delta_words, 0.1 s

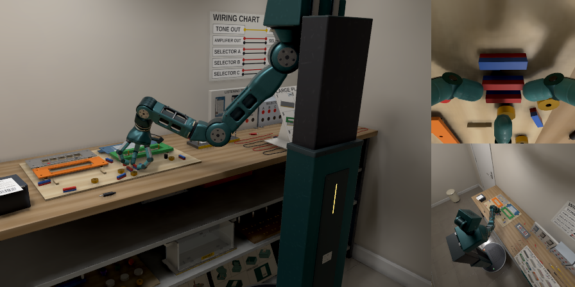R -308 481 1251, -27 94 -21, 16 -17 -97, 39, tips 0 -31 137, 27 15 137, -18 11 132. Base. Camera 503, 1 29 96, 100 -2 0

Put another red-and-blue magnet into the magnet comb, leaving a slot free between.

R right 7 up 32 away 10 close 14t500507497i491495495m500500500 B500500500
